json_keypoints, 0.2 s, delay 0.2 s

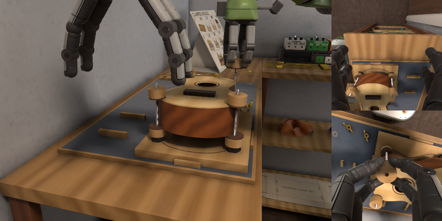R 371 21 165, 1 0 -100, -26 96 0, 6, tips 19 -11 146, 18 12 146, -18 11 146, -18 -12 146. L 478 397 219, 0 0 -100, 100 0 0, 126, tips 18 71 147, 18 -71 147, -18 -71 147, -18 71 147. Base. Camera 324 726 293, 28 -90 -34, -95 -30 0
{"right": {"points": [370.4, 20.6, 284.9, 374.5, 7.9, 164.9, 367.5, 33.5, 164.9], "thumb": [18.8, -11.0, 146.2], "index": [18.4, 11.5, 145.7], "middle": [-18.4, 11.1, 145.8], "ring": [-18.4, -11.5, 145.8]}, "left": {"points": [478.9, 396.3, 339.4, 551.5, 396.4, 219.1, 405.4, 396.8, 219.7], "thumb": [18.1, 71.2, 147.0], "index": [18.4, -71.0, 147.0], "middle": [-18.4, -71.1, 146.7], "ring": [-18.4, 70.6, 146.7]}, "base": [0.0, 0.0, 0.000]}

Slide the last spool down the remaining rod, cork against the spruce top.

{"right": {"points": [370.4, 20.5, 280.8, 373.7, 10.9, 160.8, 368.4, 30.2, 160.8], "thumb": [17.3, -2.7, 142.1], "index": [20.4, 0.5, 141.7], "middle": [-16.4, 0.1, 141.7], "ring": [-16.4, -0.5, 141.7]}, "left": {"points": [478.7, 396.2, 339.5, 551.1, 396.5, 219.3, 405.5, 396.8, 219.8], "thumb": [18.2, 71.1, 147.0], "index": [18.4, -70.9, 147.1], "middle": [-18.4, -71.2, 146.8], "ring": [-18.4, 69.7, 146.8]}, "base": [0.1, 0.1, 0.000]}
